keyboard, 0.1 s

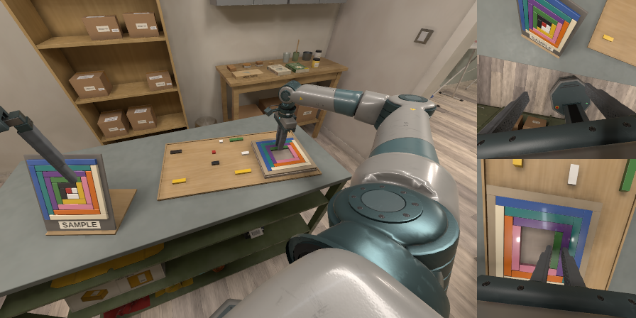R 195 538 650, 0 100 0, -19 0 98, 23. L -377 257 176, 0 100 0, 77 0 64, 128. Base. Head -40 44. Camera 1441, 0 69 72, 100 0 0

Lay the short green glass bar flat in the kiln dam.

R> a8 r10 w3
